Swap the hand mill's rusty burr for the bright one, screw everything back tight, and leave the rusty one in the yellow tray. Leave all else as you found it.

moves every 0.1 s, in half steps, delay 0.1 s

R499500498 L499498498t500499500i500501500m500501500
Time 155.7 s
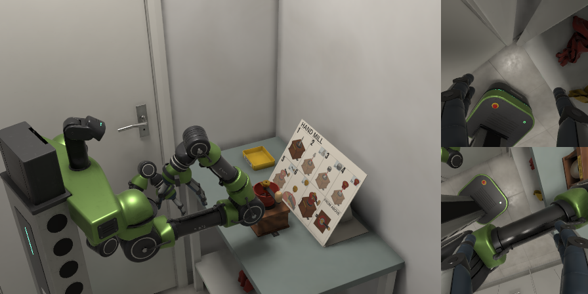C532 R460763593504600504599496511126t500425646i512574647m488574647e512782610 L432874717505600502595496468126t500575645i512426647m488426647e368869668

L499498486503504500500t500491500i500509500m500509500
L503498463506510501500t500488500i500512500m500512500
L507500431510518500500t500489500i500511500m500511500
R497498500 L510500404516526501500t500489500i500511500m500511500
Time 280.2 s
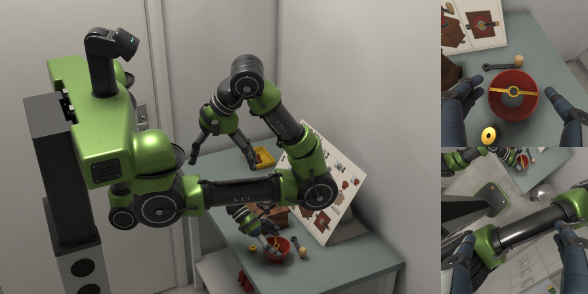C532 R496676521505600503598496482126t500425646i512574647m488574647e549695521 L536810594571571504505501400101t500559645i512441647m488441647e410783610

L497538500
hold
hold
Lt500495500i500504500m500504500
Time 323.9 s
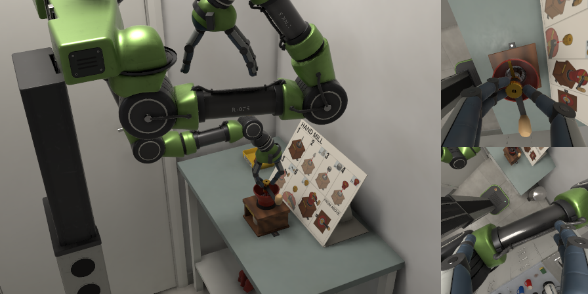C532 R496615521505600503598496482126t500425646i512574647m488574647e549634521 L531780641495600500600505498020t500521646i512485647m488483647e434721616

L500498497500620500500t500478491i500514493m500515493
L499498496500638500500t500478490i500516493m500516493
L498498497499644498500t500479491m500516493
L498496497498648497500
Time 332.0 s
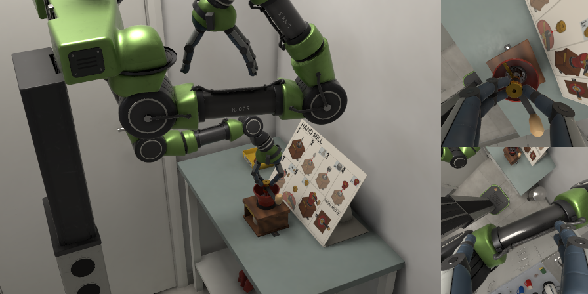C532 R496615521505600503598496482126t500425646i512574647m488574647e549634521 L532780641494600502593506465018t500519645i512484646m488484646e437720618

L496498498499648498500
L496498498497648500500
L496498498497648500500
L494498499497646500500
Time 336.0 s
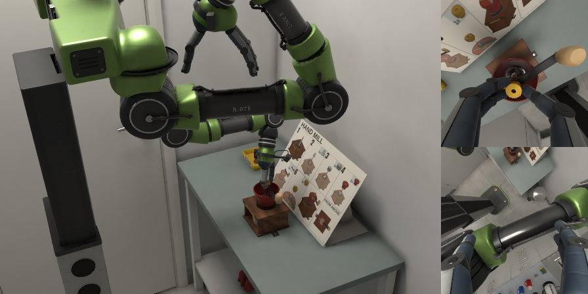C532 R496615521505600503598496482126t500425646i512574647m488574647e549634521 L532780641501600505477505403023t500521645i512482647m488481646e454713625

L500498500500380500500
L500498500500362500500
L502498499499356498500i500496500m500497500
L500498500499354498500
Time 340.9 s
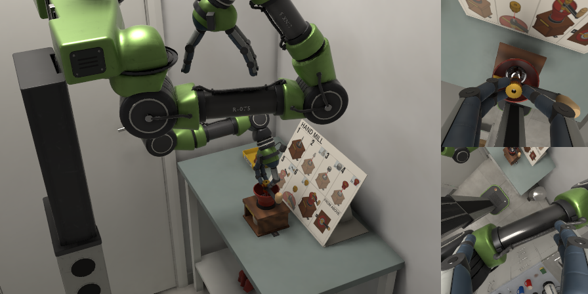C532 R496615521505600503598496482126t500425646i512574647m488574647e549634521 L532781641498600506539506408018t500519644i512485646m488484646e447716623

L494496499498640501500t500486495i500511496m500511496
L494496499498600501500t500495499i500504499m500504499
L496496498498548501500t500501500i500499500m500499500
L497498500498476501500t500502500i500498500m500498500
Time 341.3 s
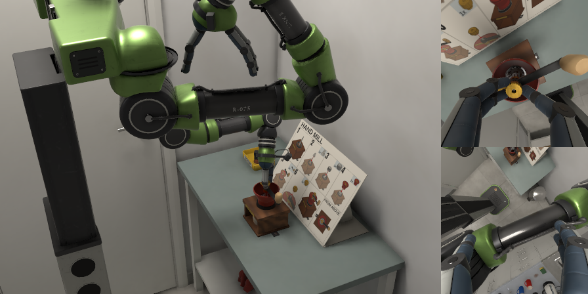C532 R496615521505600503598496482126t500425646i512574647m488574647e549634521 L532780641502600505470506405020t500520645i512483646m488483647e455712625

L497498500498420501500t500503500i500497500m500497500
L498498501500380500500
L500498500499362498500
L502498499499356498500i500498500m500498500
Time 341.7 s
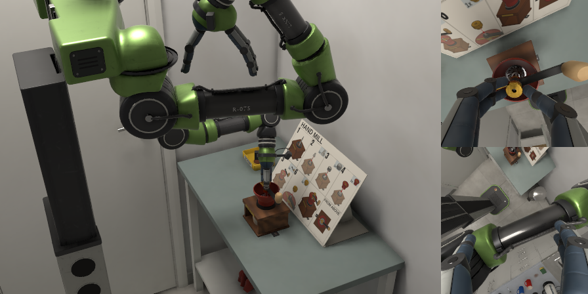C532 R496615521505600503598496482126t500425646i512574647m488574647e549634521 L531780641499600506512506401025t500523645i512481646m488480647e448715623

L502498499499354498500
L500498500500354497500i500497500m500497500
L500498500500354497500t500497501i500504500m500505500
L498498501500354497500m500505500
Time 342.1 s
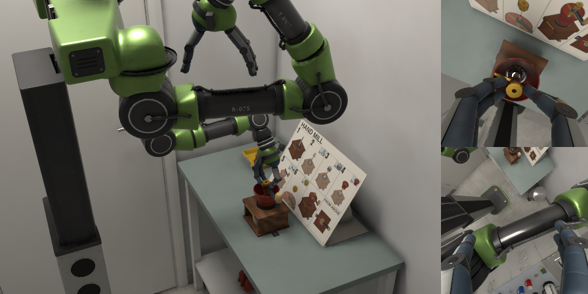C532 R496615521505600503598496482126t500425646i512574647m488574647e549634521 L532781641494600503580507440028t500523645i512479646m488478647e439719619

L501496502500362497500t500496500m500505500
L501498502502400496500t500501500i500505500m500505500
L502498499502452496500i500505500m500505500
L499498498500524497500t500495498i500502499m500504498
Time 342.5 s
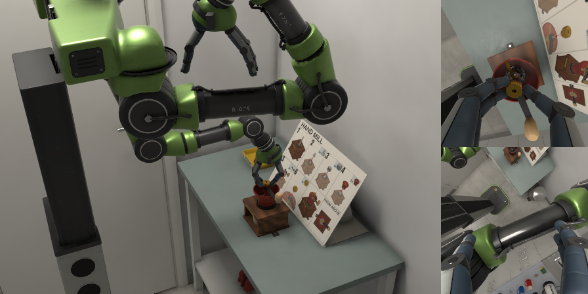C532 R496615521505600503598496482126t500425646i512574647m488574647e549634521 L532780642494600499600506506022t500522646i512484647m488482648e434720616

L498498497500582500500t500486496i500508497m500510496
L500500497500620500500t500479492i500514494m500515493
L499498496499638498500t500481493m500514495
L498498497499644498500t500481492i500515494m500515494
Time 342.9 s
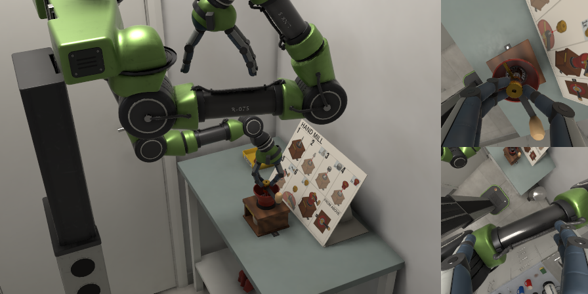C532 R496615521505600503598496482126t500425646i512574647m488574647e549634521 L532781641494600502593507465018t500519645i512485646m488484646e437720618

L498498497498648497500t500480491i500516493m500516493
L496498498497648500500
L496496498497648500500m500516494
L496496498497646500500
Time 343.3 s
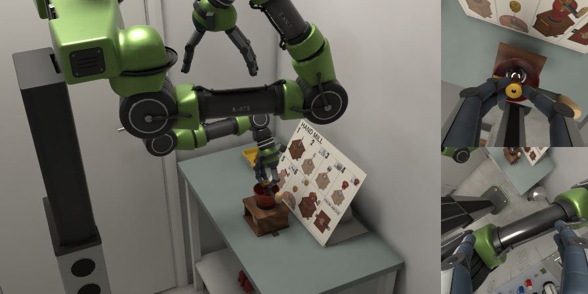C532 R496615521505600503598496482126t500425646i512574647m488574647e549634521 L532781641498600506539506408017t500519645i512485646m488484646e447716623

L496496498497638500500
L496496498498600501500
L496496498498558501500
hold
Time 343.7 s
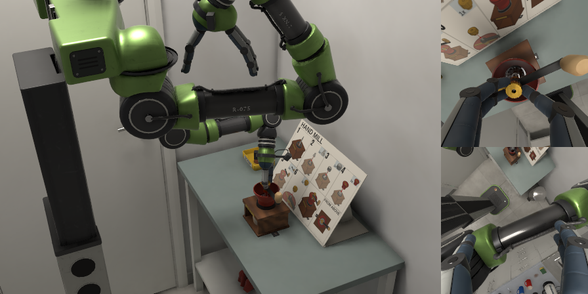C532 R496615521505600503598496482126t500425646i512574647m488574647e549634521 L531781641502600505471506404017t500519644i512485646m488484647e455712625

hold
hold
hold
L497498500500498500500t500490497i500508497m500509497
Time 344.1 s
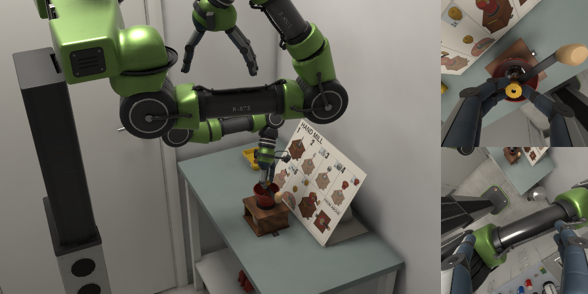C532 R496615521505600503598496482126t500425646i512574647m488574647e549634521 L531781641502600505465505406018t500519644i512484646m488483647e455712625

L497498500500490500500t500501500i500501500m500501500
L497498500500454500500t500502500i500499500m500499500
L498498501500412500500t500502500i500498500m500498500
L500498500500378500500t500503500i500496500m500497500
L500498500500362500500m500497500
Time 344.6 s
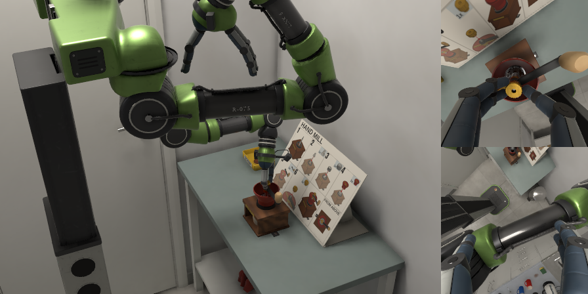C532 R496615521505600503598496482126t500425646i512574647m488574647e549634521 L532781641499600506502506400024t500522645i512481647m488481647e451714624

L500498500499356498500
L500498500499354498500i500497500m500497500
L500498500500354497500i500497500
L500498500500354497500t500497501i500505500m500506500
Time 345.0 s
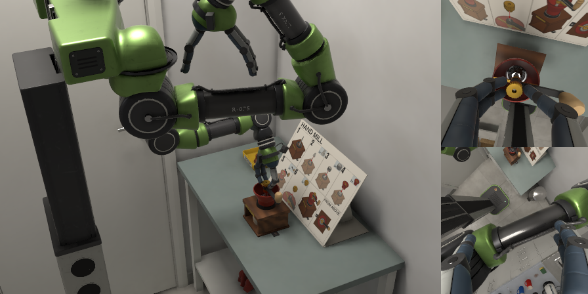C532 R496615521505600503598496482126t500425646i512574647m488574647e549634521 L532781641495600504566506425028t500524645i512479647m488478647e441718620

L500498500500354497500t500496501i500505500
L500498500502362496500t500496500i500505500
L500498500502400496500t500500499i500505500m500507500
L500498500502452496500t500500499i500505500m500502499
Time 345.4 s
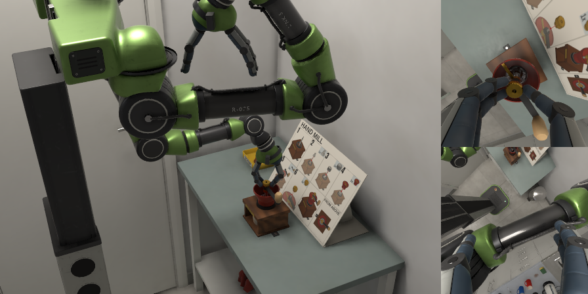C532 R496615521505600503598496482126t500425646i512574647m488574647e549634521 L532781641494600500600506500022t500522646i512483647m488483648e435720616

L499498498500522497500t500491497i500505498m500508497
L499498498500580500500t500483494i500511495m500513494
L500498497500620500500t500478491i500516493m500518492
L499498496499640498500
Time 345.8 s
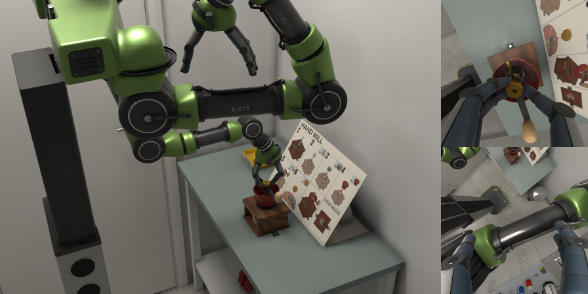C532 R496615521505600503598496482126t500425646i512574647m488574647e549634521 L532781641494600501598506483018t500520645i512485646m488484647e436720617

L498496497499646498500m500517493
L498496497496646498500
L496496498497646500500
L496496498497646500500
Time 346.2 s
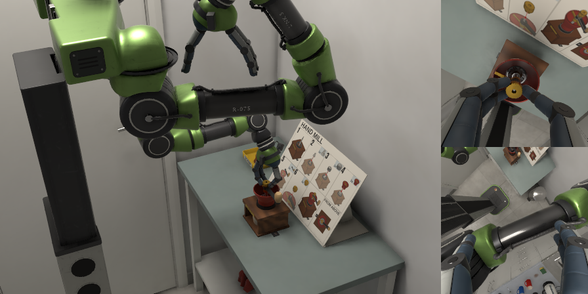C532 R496615521505600503598496482126t500425646i512574647m488574647e549634521 L532781641497600506548506413017t500519644i512485646m488484647e444717622

L496496498497646500500
L494496499497640500500
L494496499498602501500
L496496498498558501500
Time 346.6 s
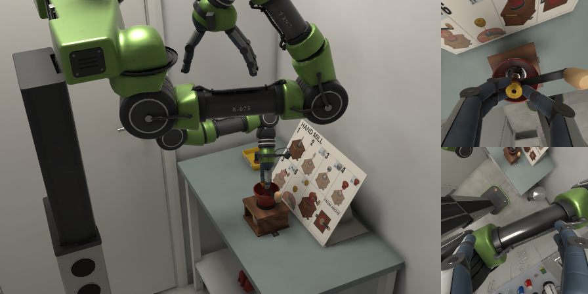C532 R496615521505600503598496482126t500425646i512574647m488574647e549634521 L532781641502600505475506403017t500519644i512485646m488484647e454713625

L496496498
hold
hold
hold
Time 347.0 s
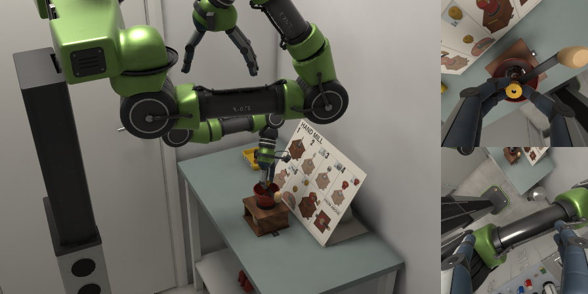C532 R496615521505600503598496482126t500425646i512574647m488574647e549634521 L532781641502600505466505406017t500519644i512485646m488484647e455712625

Lt500490496i500508497m500509497
L496498498500492500500t500501500i500501500m500501500
L497498500500454500500t500502500i500499500m500499500
L497500500500410500500t500503500i500498500m500498500
L500500500500376500500t500503500i500497499m500497499
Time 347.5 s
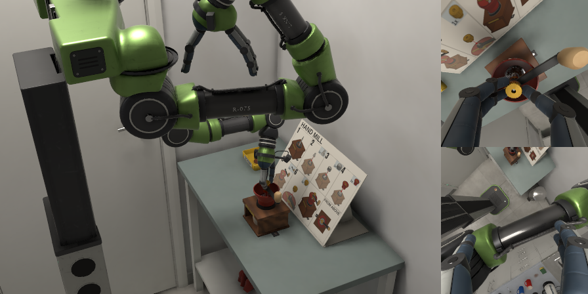C532 R496615521505600503598496482126t500425646i512574647m488574647e549634521 L532781641501600505477505403022t500521645i512483647m488482647e453713625

L500498500500360500500t500503500
L500498500499354498500i500498500m500498500
L500498500499350498500t500499500i500496500m500496500
L500498500500350497500t500500501
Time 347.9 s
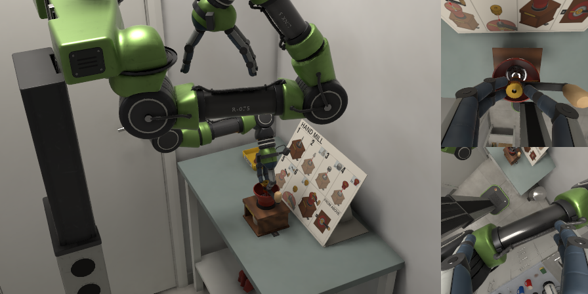C532 R496615521505600503598496482126t500425646i512574647m488574647e549634521 L531781641496600505549506413027t500524645i512480646m488480647e443718621

L502498499500358497500
L502498499501398494500
L502496499501442494500
hold
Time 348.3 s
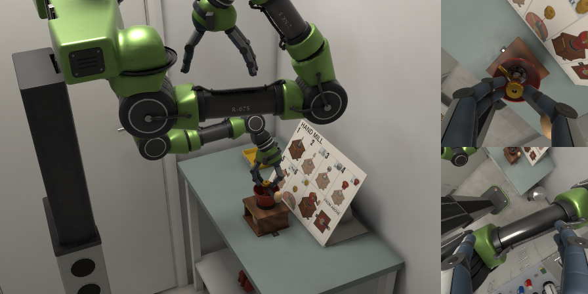C532 R496615521505600503598496482126t500425646i512574647m488574647e549634521 L532781641494600501594506466030t500524645i512477646m488477647e436720618

L500498500
hold
hold
L497500500500500500500
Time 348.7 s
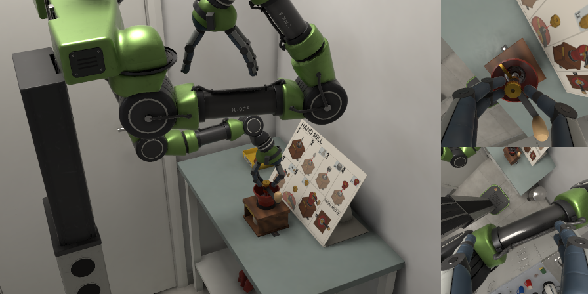C532 R496615521505600503598496482126t500425646i512574647m488574647e549634521 L532781641495600502596505472030t500524646i512477646m488476647e436720617

L496500501t500496500i500503501m500504500
Lt500495500i500504501m500505500
Lt500495500i500504500m500505500
Lt500495500i500506500m500505500
Lt500500499i500506500m500505500
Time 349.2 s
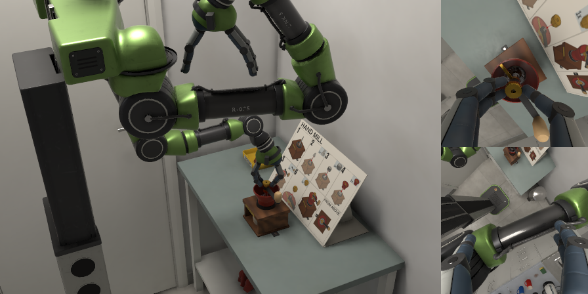C532 R496615521505600503598496482126t500425646i512574647m488574647e549634521 L532781641495600502596505472022t500520646i512481647m488481647e436720617

Li500502500m500501500
Lt500485494i500510496m500510496
Lt500472487i500519491m500520491
L499498498500504500500t500464480i500526487m500527487
L496498498500532500500i500526487
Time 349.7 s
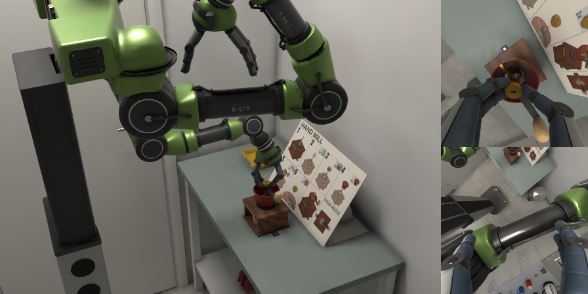C532 R496615521505600503598496482126t500425646i512574647m488574647e549634521 L532781641495600502595505471016t500517644i512484646m488483646e436720617

L496498498500564500500t500467481m500527487
L495498496500590500500
L495496496500596500500
L494496499497574500500
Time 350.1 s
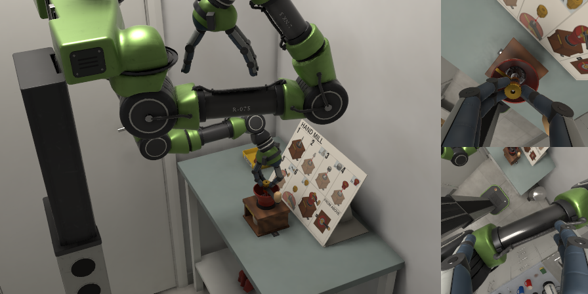C532 R496615521505600503598496482126t500425646i512574647m488574647e549634521 L532781641496600504573506432016t500517644i512484646m488483646e439719619

L494496499
hold
hold
hold
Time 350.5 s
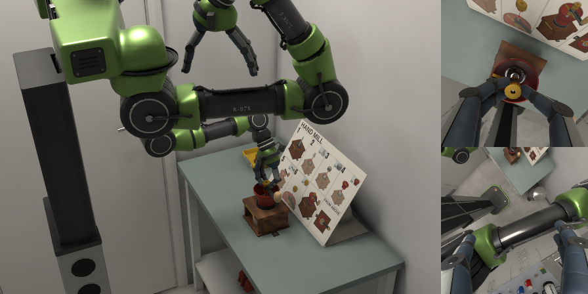C532 R496615521505600503598496482126t500425646i512574647m488574647e549634521 L532781641496600504565505424016t500517644i512484646m488483646e442718621

hold
L494498499500528500500
L494498499500548500500
L494496499500548500500
hold
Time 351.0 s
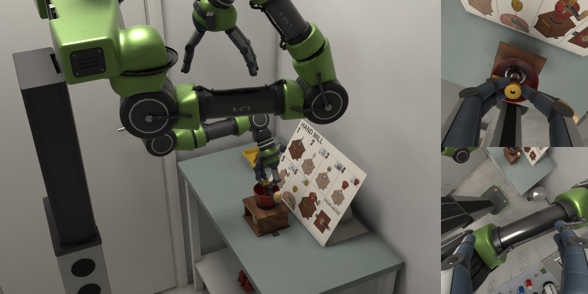C532 R496615521505600503598496482126t500425646i512574647m488574647e549634521 L532781641497600504554505416016t500517644i512484646m488483646e444717622

hold
hold
hold
L494498499500528500500
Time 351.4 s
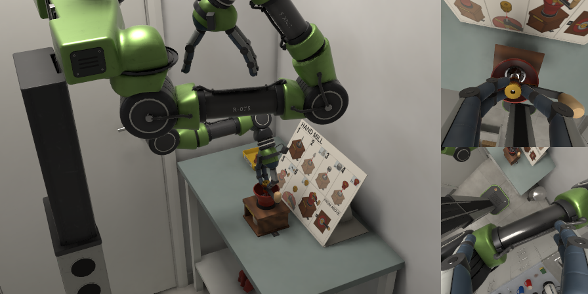C532 R496615521505600503598496482126t500425646i512574647m488574647e549634521 L532781641497600505547505412016t500517644i512484646m488483646e445717622

L494498499500550500500
L494496499500550500500
Lt500468483i500527487
hold
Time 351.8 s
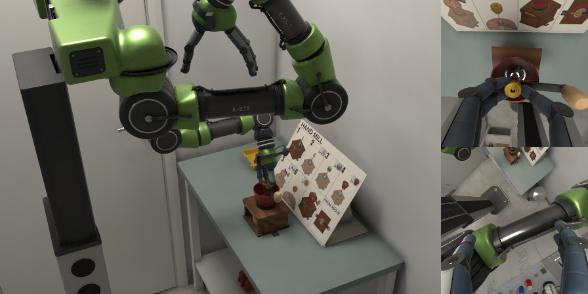C532 R496615521505600503598496482126t500425646i512574647m488574647e549634521 L531781641498600505526505404016t500517644i512482646m488486646e447716623

Li500529486m500524488
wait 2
Lt500483493i500516494m500513495
Lt500501500i500501500m500501500
Lt500501500i500499500m500499500
L501498502t500502500i500498500m500497500
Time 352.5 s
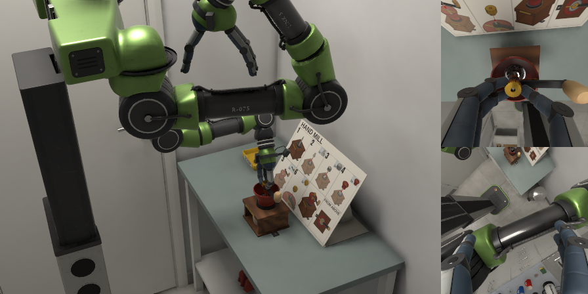C532 R496615521505600503598496482126t500425646i512574647m488574647e549634521 L531781641498600505524505403020t500519644i512481647m488484646e448716623

Lt500503500i500497500m500497500
hold
Lm500499499
Lt500499500
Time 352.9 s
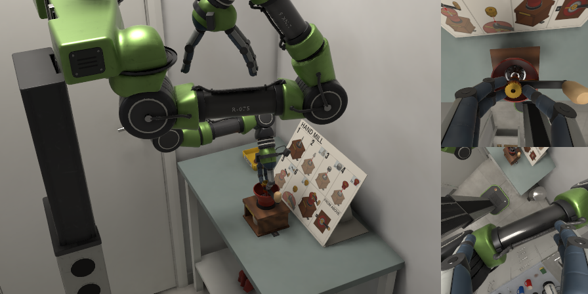C532 R496615521505600503598496482126t500425646i512574647m488574647e549634521 L532781641498600505524505403025t500522644i512478647m488481647e448716623

L497484500t500502500i500497499m500494499
L497460500t500503501i500497500m500494500
L486434498t500506501i500495500m500493501
L464418491t500505501
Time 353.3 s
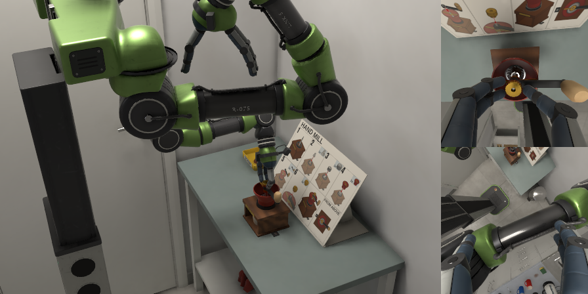C532 R496615521505600503598496482126t500425646i512574647m488574647e549634521 L532778641498600505524505403031t500524645i512476646m488476646e447716623

L441416486500500497500t500506500i500496500m500495500
L422420480503500493500t500504500i500497500m500497500
L406438476504500485500t500504500i500496500m500496500
L397456473506500474500t500503500
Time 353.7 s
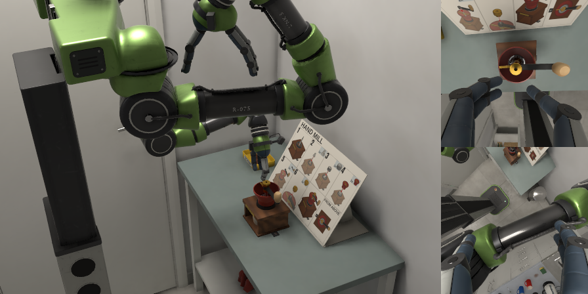C532 R496615521505600503598496482126t500425646i512574647m488574647e549634521 L521764638502600506524506403043t500530645i512471647m488471646e436720619

L390472471508500467500t500504500i500496500m500496500
L388480472509500461500
L397484473510500463500t500503500m500497500
L415486478508500467500
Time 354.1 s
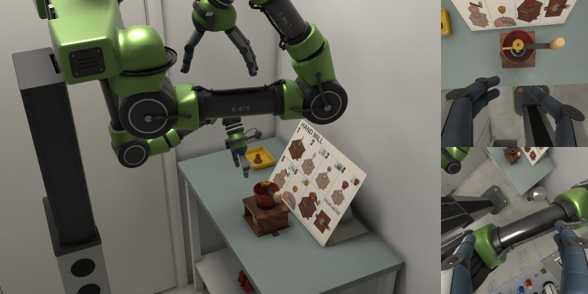C532 R496615521505600503598496482126t500425646i512574647m488574647e549634521 L507760634519598510525505403049t500534645i512467647m488467646e411723608

L441488483508500477500i500499500
hold
L485496496
L494500499
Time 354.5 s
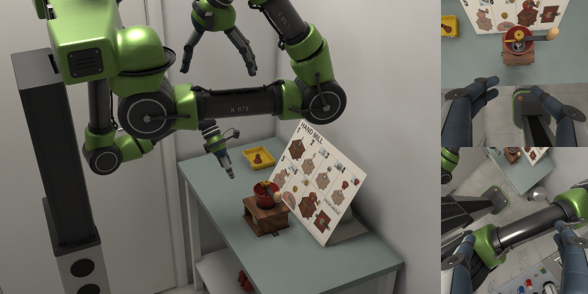C532 R495615521505600503598496482126t500425646i512574647m488574647e549635521 L498758632531594514526506404052t500535645i512467647m488466646e400721603

hold
L497500500
hold
L497498500499500498500
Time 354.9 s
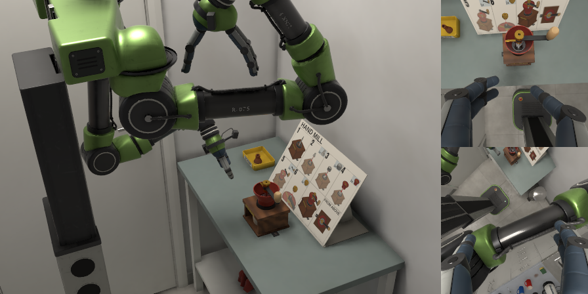C532 R496615521505600503598496482126t500425646i512574647m488574647e549634521 L498758632531594514526506404052t500535645i512466647m488466646e400721602

hold
hold
hold
hold
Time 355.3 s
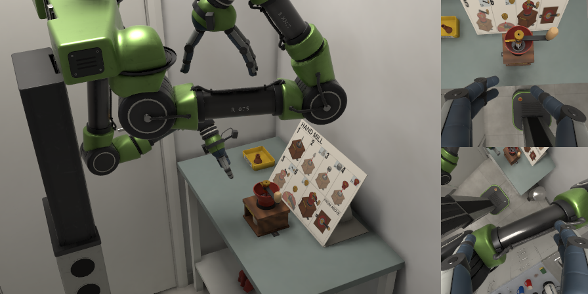C532 R496615521505600503598496482126t500425646i512574647m488574647e549634521 L498758632532594514526505404052t500535645i512466647m488466646e400721602

hold
hold
hold
hold
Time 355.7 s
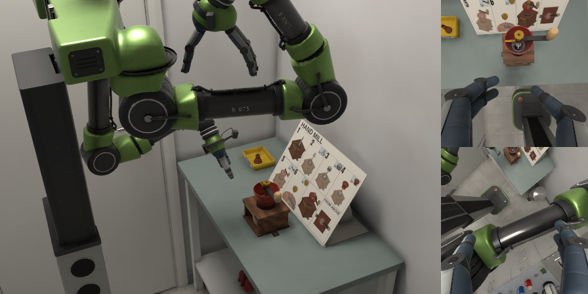C532 R496615521505600503598496482126t500425646i512574647m488574647e549634521 L498758632532594514526505404052t500535645i512466647m488466646e400721602

hold
hold
hold
hold
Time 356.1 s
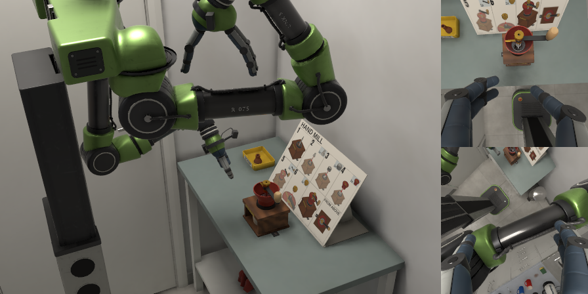C532 R496615521505600503598496482126t500425646i512574647m488574647e549634521 L498758632532594514526505404052t500535645i512466647m488466646e400721602

done
